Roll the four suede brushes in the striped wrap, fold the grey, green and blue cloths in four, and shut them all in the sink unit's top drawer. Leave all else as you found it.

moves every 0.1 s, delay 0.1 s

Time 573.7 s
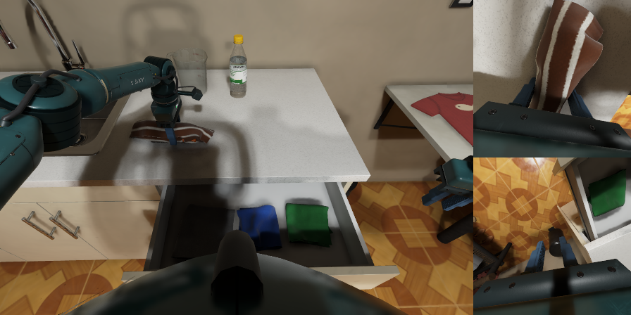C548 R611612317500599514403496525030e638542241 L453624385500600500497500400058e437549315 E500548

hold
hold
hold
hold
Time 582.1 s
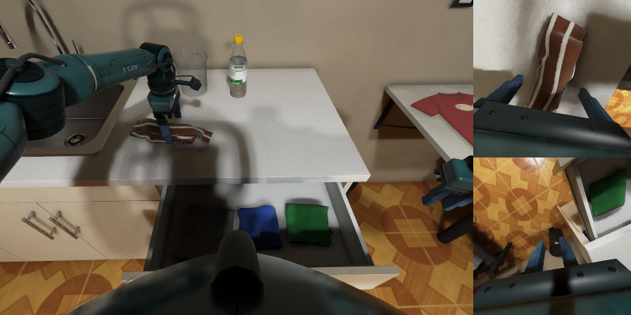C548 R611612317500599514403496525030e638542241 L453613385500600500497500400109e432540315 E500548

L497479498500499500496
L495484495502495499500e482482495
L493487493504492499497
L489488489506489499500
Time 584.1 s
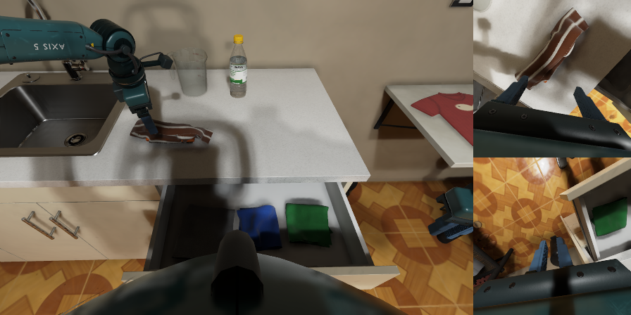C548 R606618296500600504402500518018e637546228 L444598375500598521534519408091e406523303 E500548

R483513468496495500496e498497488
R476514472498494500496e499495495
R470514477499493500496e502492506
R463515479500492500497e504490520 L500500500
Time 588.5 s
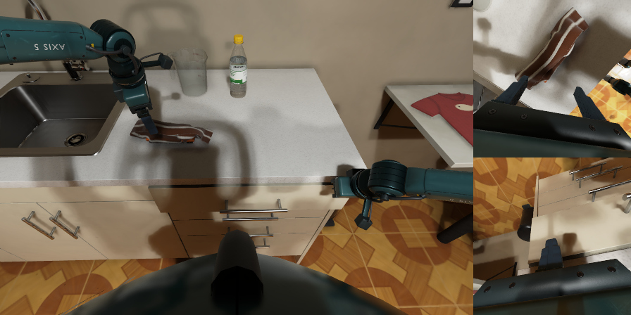C548 R576641343499590543400499500000e627552278 L444598375500598521534519408091e406523303 E500548

R498489486496502501500
R498487485496502501500
R498486486496503501500
R497486489496505502506
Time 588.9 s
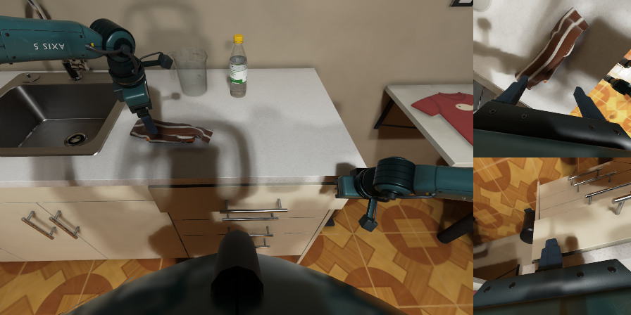C548 R575635337500592539400498503000e629549275 L444597375500598521534519408091e406523303 E500548

R496485491497507503500
R497484492497509503508
R497482493496512504500
R497481493496514505504
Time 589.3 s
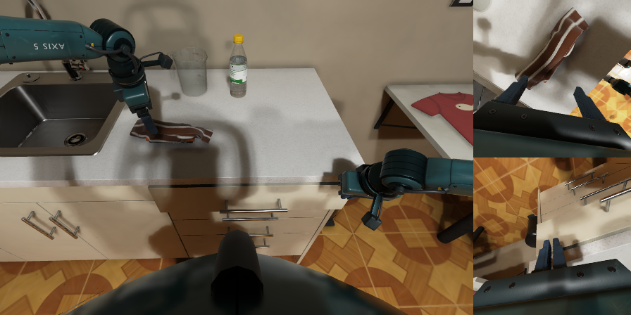C548 R574628333500594534401495516006e630547273 L444597375500598521534519408091e406523303 E500548

R497482494496515505500
R496482495496516505503
R496483496497516505500
R496485496497516505503
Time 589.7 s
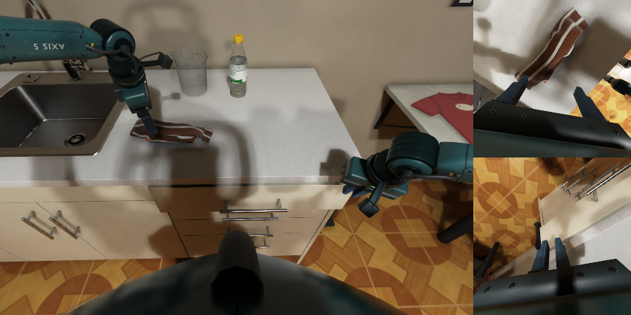C548 R573620331500596529409489539013e631545272 L444598375500598521534519408091e406523303 E500548

R496487497498516505500
R496488499499515505500
R496490499499515504500
R495490499499515504504
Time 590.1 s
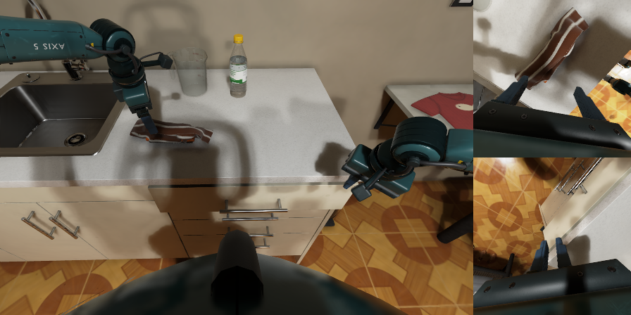C548 R571613330500597526424483562016e630544272 L444597375500598521534519408091e406523303 E500548

R494491499499515504500
R494491500499516504500
R494492500499517504500e498494506
R494492500499517504504e497495506
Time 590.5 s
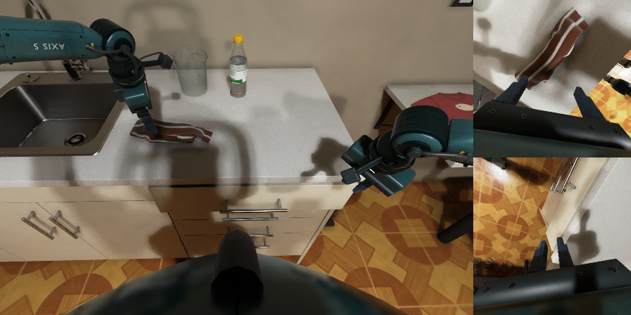C548 R568610329500597525440480578020e630542274 L444597375500598521534519408091e406523303 E500548

R494492500499517504500
R495493500499517504500
R495494501499516504500
R494493501499516504503
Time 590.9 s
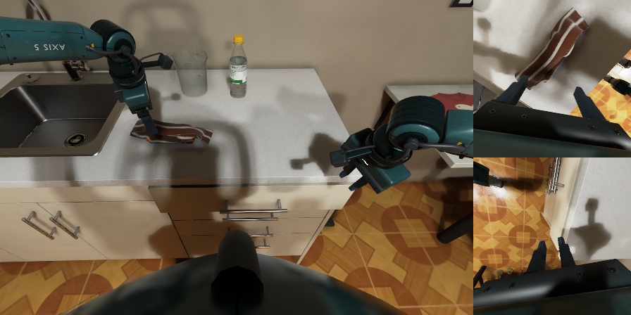C548 R566606329501597523467479592024e628542277 L444598375500598521534519408091e406523303 E500548

R494494500499515504500
R495494500499514504500
R495495500500514503500
R495495501500513503500
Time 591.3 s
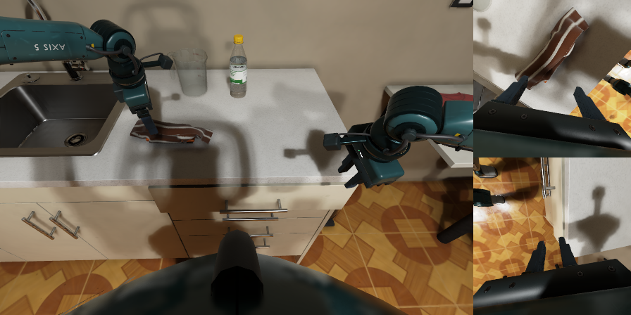C548 R564604329500598522487478597027e627542279 L444598375500598521534519408091e406523303 E500548

R496496501499511503500
R497496500499509502503
R497497500500508502500
R498497500500506501500
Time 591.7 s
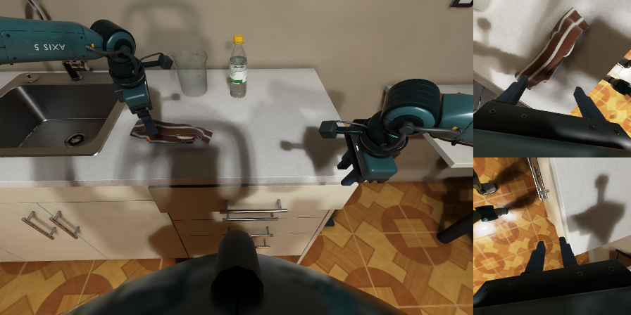C548 R562602330500598521504479598030e626542280 L444598375500598521534519408091e406523303 E500548

R499499500500503501500
hold
R500500500
hold
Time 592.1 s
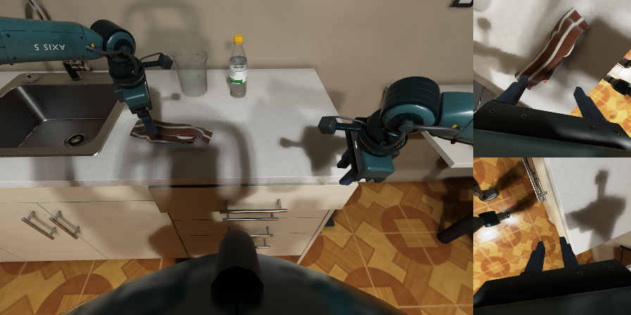C548 R561602330500598521509479597030e626542280 L444598375500598521534519408091e406523303 E500548

hold
L501500500
L501500499 B500501500
L502500498 B501502500
L502500497 B502503500
L503500497 B503503500
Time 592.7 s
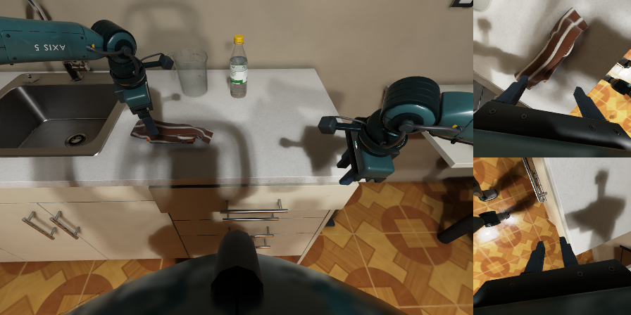C548 R561602330500598521508479597030e627542280 L445598374500598521534519408091e406523302 E500548

L504500497 B504504500
L504500496 B504504500
L505500495 B505505500
L505500495 B505506500
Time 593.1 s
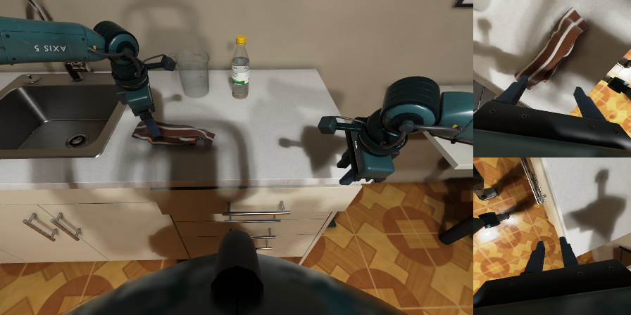C548 R561602330500598521508479597030e626542280 L446598372500598521534519408091e406522302 E500548

L506500495 B506506500
L507501493 B506506500
L508500493 B507507500
L508500493 B507508500
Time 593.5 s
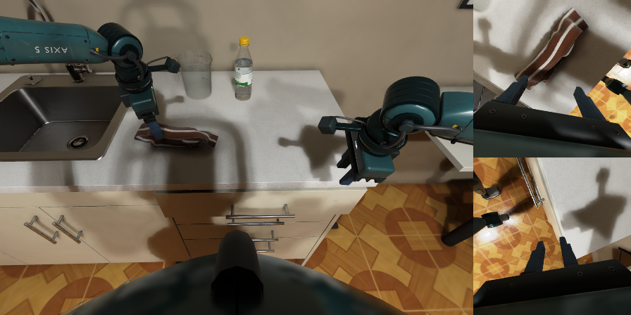C548 R561602330500598521508479597030e626542280 L449598369500598521534519408091e406521302 E500548

L508500492 B508509500
L508501491 B508509499
L509500491 B509510499
L510500491 B509510500
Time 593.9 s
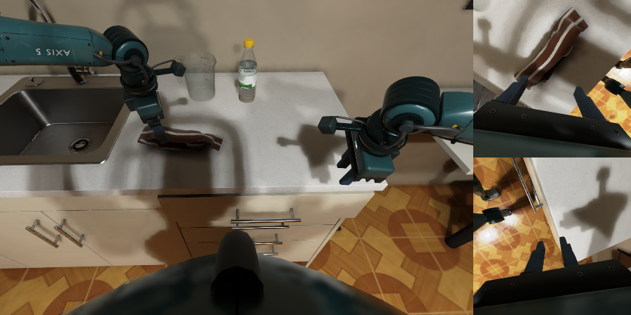C548 R561602330500598521508479597030e626542280 L453598366500598521534519408091e406520302 E500548

L510500491 B510510500
L510500490e504494500 B510511500
L511500490 B510511500
L511500490 B510511500
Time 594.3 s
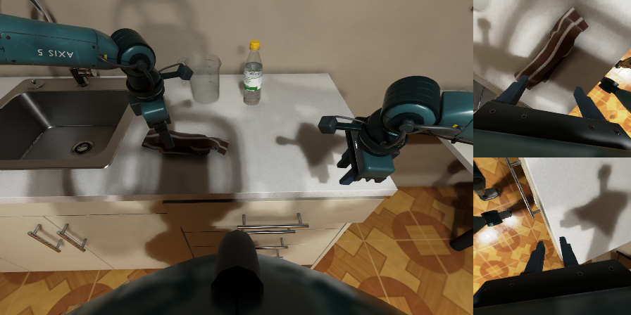C548 R561601330500598521508479597030e626542280 L458597361500598521534519408091e407518302 E500548

L512500489 B511512500
L512500489 B511512500
L512500489 B511512500
L512500489 B511512500
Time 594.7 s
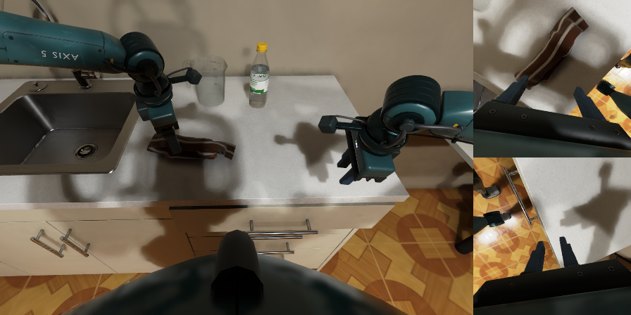C548 R561601330500598521508479597030e627542279 L464598356500598521534519408091e410516302 E500548

L512500488 B511512499
L512500488 B512512499
L512500489 B512513500
L512500489 B512513500
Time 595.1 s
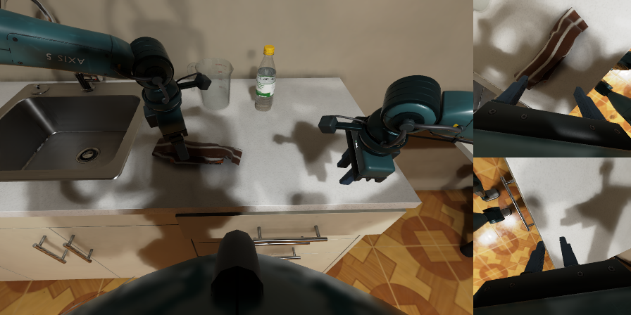C548 R561601330500598521508479597030e627542279 L470598351500598521534519408091e411515302 E500548

L512500488 B511512500
L512500488 B511512500
L513500488 B511512500
L511500490 B511512500
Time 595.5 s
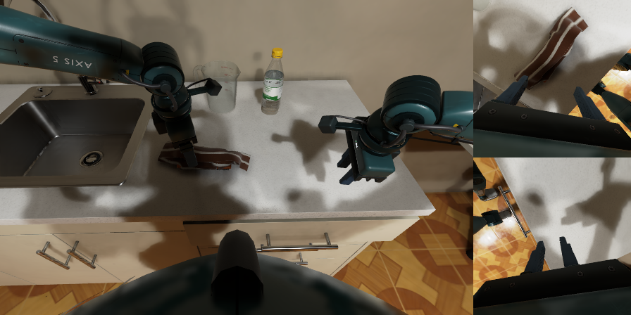C548 R561601330500598521508479597030e626542280 L474597346500598521534519408091e413514304 E500548

L511500489 B511512500
L512500489 B511512500
L511500490 B510511500
L511500490e510494502 B510511500
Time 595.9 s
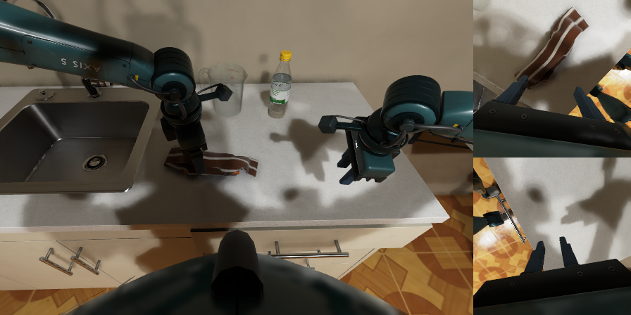C548 R561601330500598521508479597030e626542280 L480597342500598520534519408091e416513305 E500548

L511500490e510494502 B510511499
L509500490 B509510499
L509501491 B509510500
L510500491 B509510500
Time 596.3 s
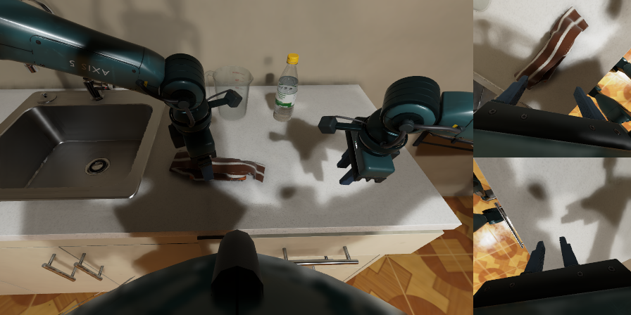C548 R561602330500598521508479597030e627542280 L485598337500598521534519408091e421511305 E500548

L509500492 B508509500
L508500492 B508508500
L508499492 B508508500
L508500494 B507507500
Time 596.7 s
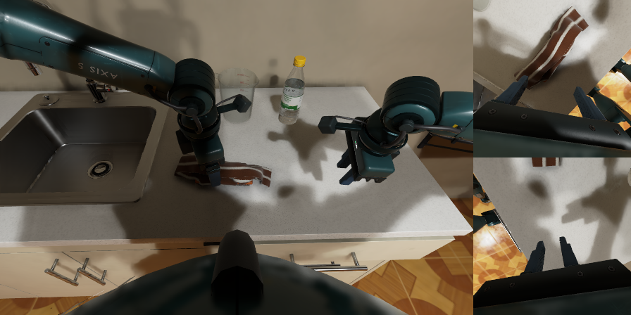C548 R561602330500598521508479597030e626542280 L488598334500598520534519408091e423511307 E500548

L507501494 B506507500
L506500493 B506507500
L505500494 B505506500
L505500496 B505505500
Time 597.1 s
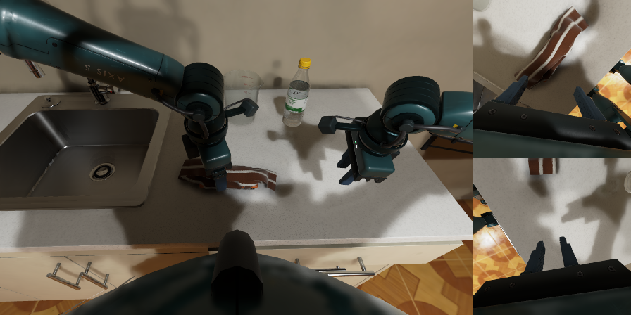C548 R561602330500598521508479597030e627542280 L491598331500598520534519408091e426510307 E500548

L505500496 B504504500
L504500497 B503503500
L503500497 B503503500
L502500497501499500500 B503503500
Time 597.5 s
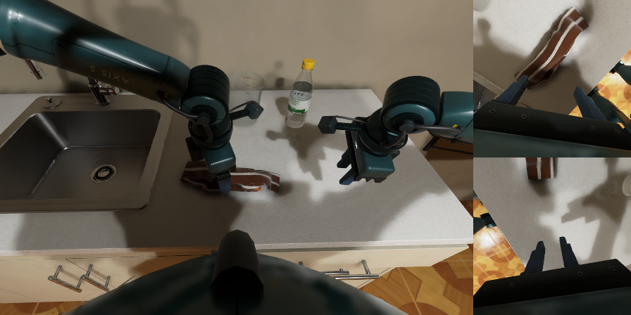C548 R561602330500598521508479597030e626542280 L493598330500598521534519408091e427510307 E500548

L501500499
L501500500
hold
hold
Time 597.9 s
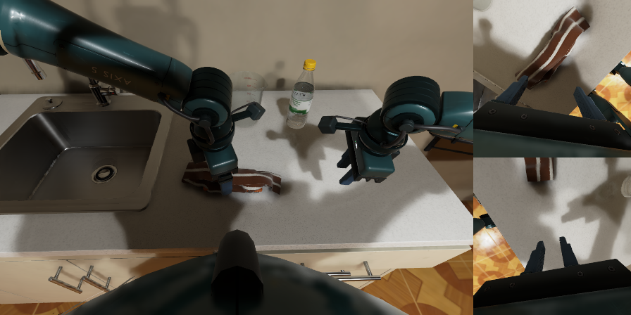C548 R561602330500598521508479597030e626542280 L493598329500598521535520409091e427510308 E500548

L500500500
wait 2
R494501498503499500503 L494502500503502501497
R487503496507499500506 L486503500507503501500
R482504494510499499500 L480504500510504502497
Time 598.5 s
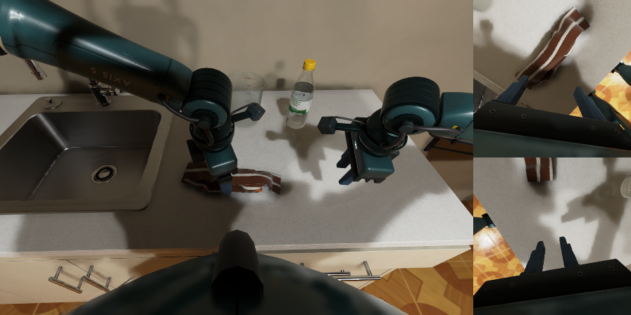C548 R559602329500597525508476597036e626543281 L491598329500597524533523409088e425509307 E500548

R479504493512498499503 L478505500512506502497
R477505493513498499500 L477506501513506502497
R476505494513498499500 L478507501514506503497
R476505496513498499500 L482507501514506503497e490508500
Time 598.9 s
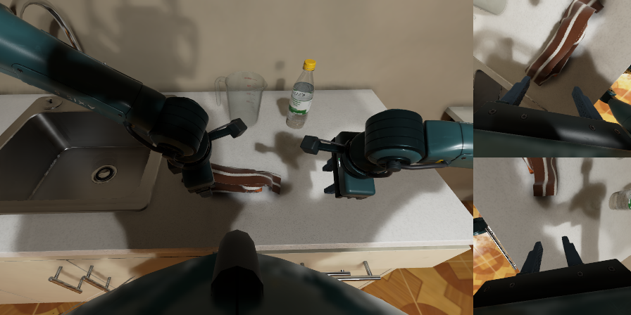C548 R550604326500591542505458591039e622547286 L481601329499591542525541412082e420508304 E500548

R477506497513499499500 L486507501513506503497e488518503
R478507499513499499500 L490509502513506503497e490525506
R477508501514499499500 L493511503514505504497e495528509
R478509503515499499500 L495511504514505504497e503524509
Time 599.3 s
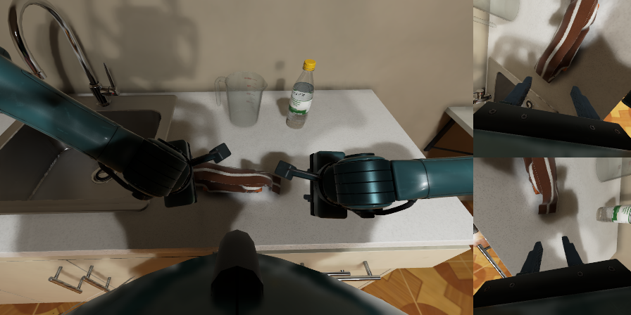C548 R540607325500580560503440580039e613554294 L476605330500580560514560421076e416518307 E500548

R477509504514499499500e471514521 L496512504514505504497
R478508503512499500500e462483532 L497511504513504504497
R481507503511499499500e449457540 L497510504512503504497
R486506505510500499500e445455534 L497509503510503503497e514513507
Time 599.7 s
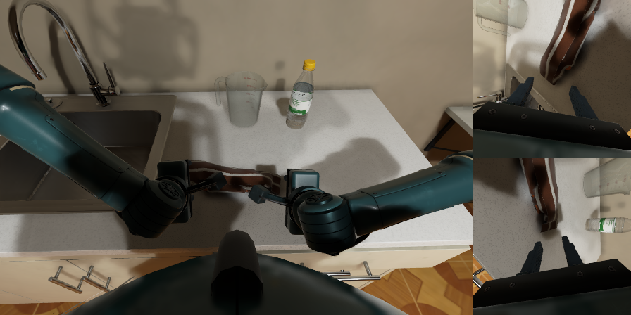C548 R530610326499566575501425566039e595548308 L474610332499566575505575434070e421527311 E500548

R489506504508500499500e450468522 L498508502508503502497e519505506
R493504502505500499500e464481513 L499505501506502502497e518501505
R498501501502500500500e485493505 L500501501503500501497e509498503
L500500500500500500497
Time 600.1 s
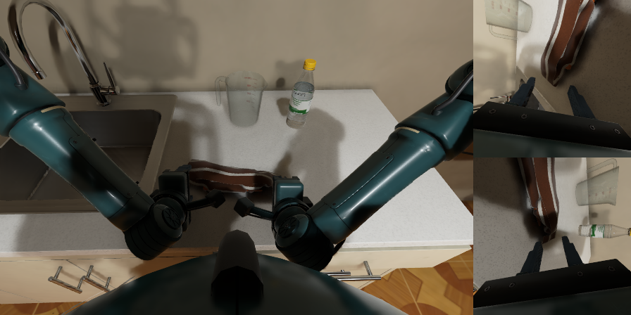C548 R525612328500557582500418557039e580539314 L473612332500557582500582443064e427528313 E500548

L500500500500500500497
L499500500500500500497
L500500500500500500497
L500500500500500500497
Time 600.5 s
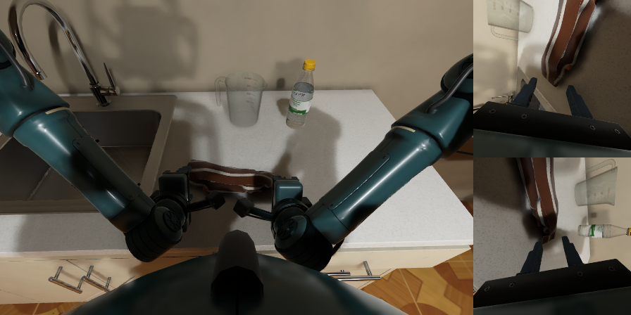C548 R525612328499557582500418557039e580539314 L473612333500557582501582443058e427528313 E500548

L500500500500500500497
L500500500500500500497
L500500500500500500497
L500500500500500500497
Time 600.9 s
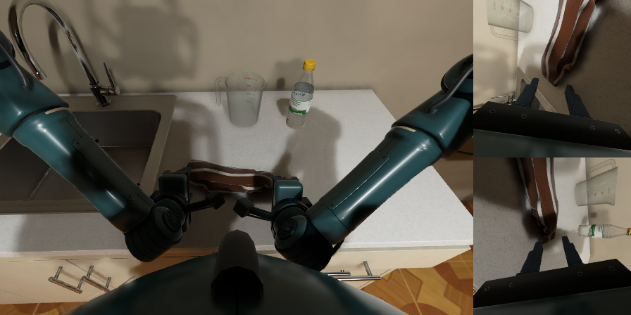C548 R525612328499557582500418557039e580539314 L473612333500557582501582443052e427528313 E500548

L500500500500500500497
L500500500500500500497
L500500500500500500497
L500500500500500500497
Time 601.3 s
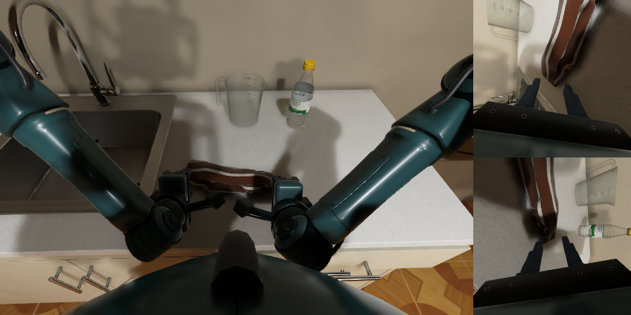C548 R525612328499558582500418558039e580539314 L473612333500557582501582443046e427528313 E500548

L500500500500500500495
R499501501 L502500502500500500495
R497501502 L503501504
R496501503 L504501506
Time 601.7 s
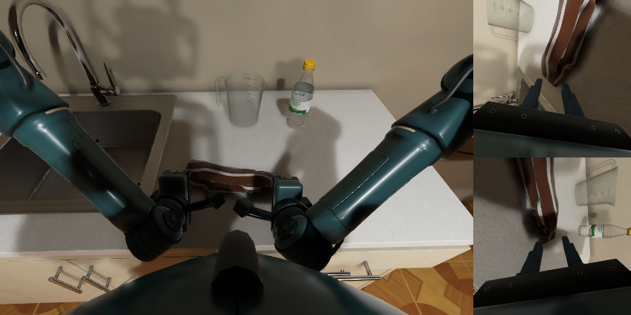C548 R525613328499558582500418558039e580539314 L473612333500557582501582443039e427528313 E500548

R496501503500500500497 L505501508
R496501504 L506501508
R496501504 L505501508
R497501504 L504501507
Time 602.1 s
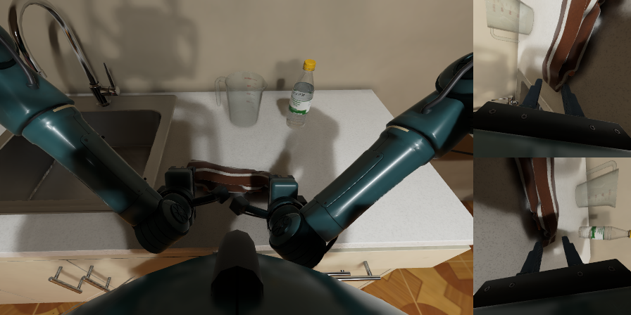C548 R523613330499558582500418558039e579539314 L476613337500557582501582443039e428528313 E500548

R498502504 L503501507
R499502504 L501502506
R500502504 L501502506
R500502504 L501503506
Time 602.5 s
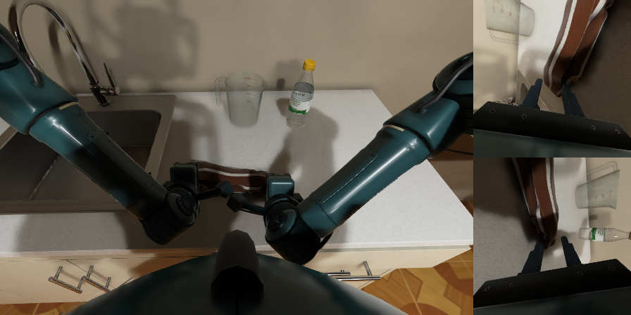C548 R523614332499558582500418558036e579540314 L477614340500557582501582443039e429528313 E500548

R500503505 L501504505
R500503505 L500504505
R500503504 L500504505
R500503504 L500504505
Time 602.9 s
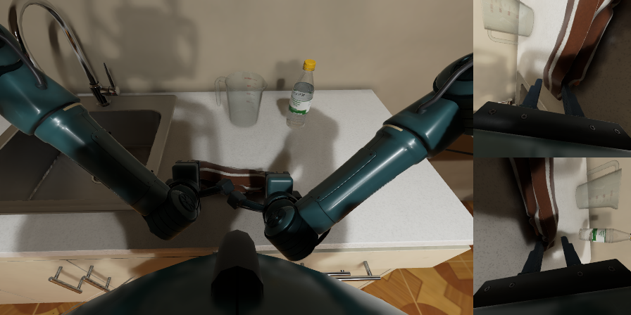C548 R522615333499557582500418557036e579540314 L477615342500557582501582443039e429529313 E500548

R500503504 L500504505
R500503504 L500504504
R500503503 L500503504
R500502502 L500503503
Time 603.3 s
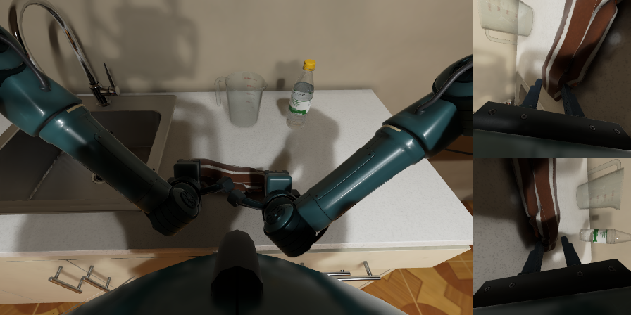C548 R522616335499557582500418557036e579541314 L477617344500557582501582443039e429530314 E500548

R500501502 L500503502
hold
L500500501
hold
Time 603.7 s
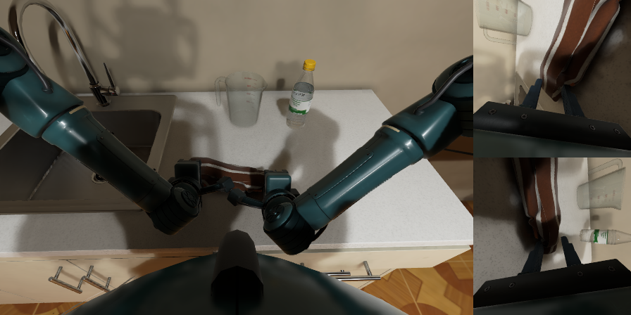C548 R522617336499558582500418558036e579541314 L477618345500557582501582443039e429531314 E500548

hold
hold
hold
L500500501
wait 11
L499499500
R500500501 L498498499500500500497e495500499
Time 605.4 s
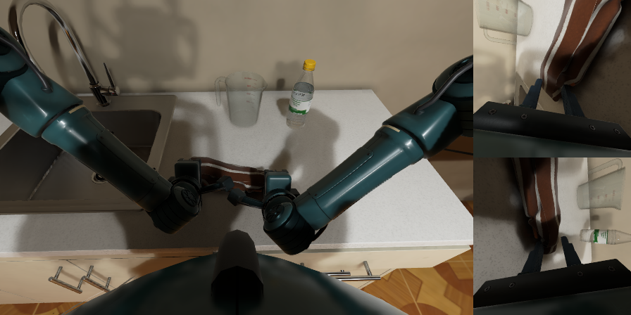C548 R522617336499558582500418558036e579541314 L477617345500557582501582443039e429530313 E500548

L497497499e493502498
R500500502 L496497498
L496496498
R500499502500500500497 L495496498
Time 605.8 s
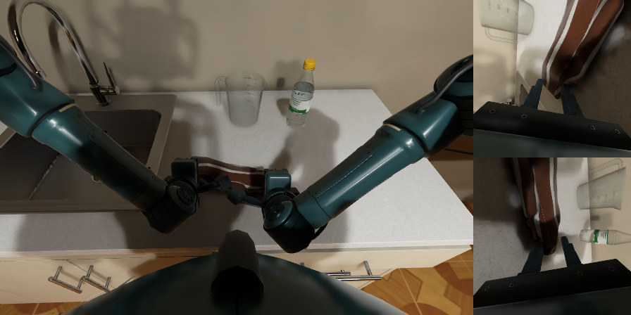C548 R522617336499558582500418558036e579540314 L475615344500557582500582443036e426529313 E500548

R500500502 L495496497
R500500503 L495496496
R500500503 L494495496
R500500504500500500497 L493495496e499492498
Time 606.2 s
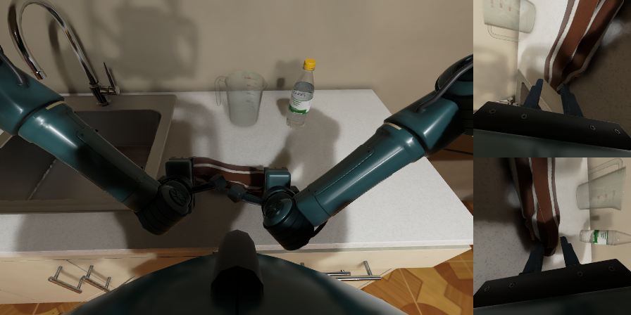C548 R522616338499558582500418558033e579540314 L473614343500557582501582443036e423528312 E500548

R500500504 L494496496e502490499
R500500503 L497497498
L498498499
hold
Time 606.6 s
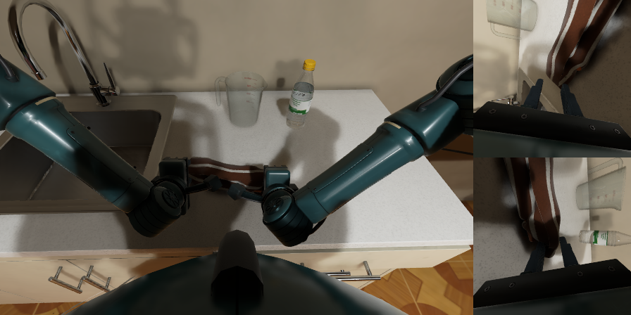C548 R522617339499558582500418558030e580540314 L471612341500557582501582443036e423525311 E500548

hold
R500500500500500500495
hold
R500499500500500500495
L500500499
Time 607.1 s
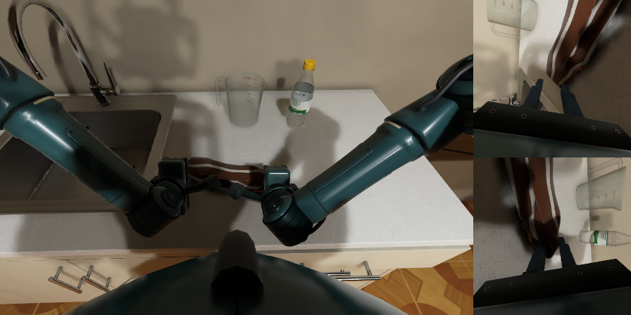C548 R522617339499558582500418558023e580540314 L471612341500557582501582443036e423525311 E500548

hold
L500500500
R500500501500500500495
hold
